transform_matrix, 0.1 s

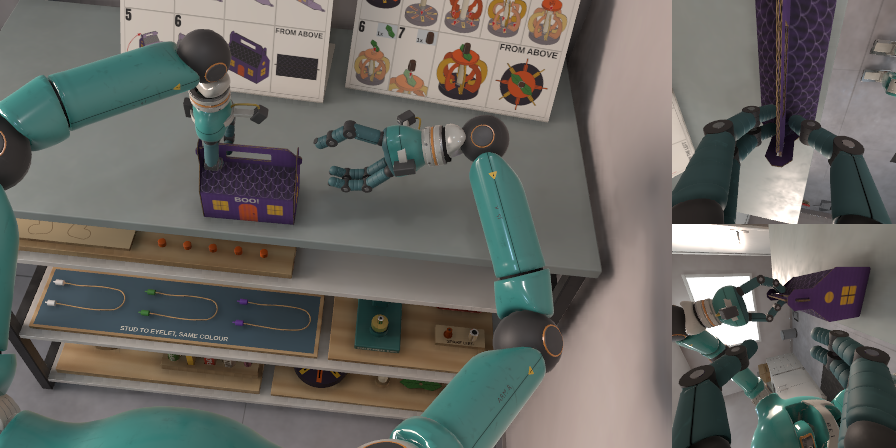R 595 -116 176, -2 95 -32, 1 -32 -95, 59, tips 0 -38 145, 12 37 146, -12 38 146. L 627 72 124, 15 3 -99, -99 -2 -15, 11, tips 0 14 144, 12 -15 146, -12 -14 146. Base. Camera -140 -169 970, 61 3 -79, 11 -99 5
right matrix: 1.000 0.013 -0.022 0.595 0.025 -0.319 0.948 -0.116 0.006 -0.948 -0.319 0.176; gripper: 0.059; thumb: 0.000 -0.038 0.145; index: 0.012 0.037 0.146; middle: -0.012 0.038 0.146
left matrix: 0.021 -0.989 0.147 0.627 -0.999 -0.016 0.031 0.072 -0.028 -0.148 -0.989 0.124; gripper: 0.011; thumb: 0.000 0.014 0.144; index: 0.012 -0.015 0.146; middle: -0.012 -0.014 0.146
base: 0.000 0.000 0.000

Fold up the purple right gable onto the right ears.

right matrix: 1.000 0.012 -0.026 0.594 0.028 -0.318 0.948 -0.117 0.003 -0.948 -0.318 0.177; middle: -0.012 0.038 0.147
left matrix: 0.020 -0.989 0.148 0.626 -0.999 -0.016 0.030 0.072 -0.027 -0.149 -0.989 0.138; gripper: 0.035; thumb: 0.000 0.026 0.145; index: 0.012 -0.026 0.147; middle: -0.012 -0.025 0.146
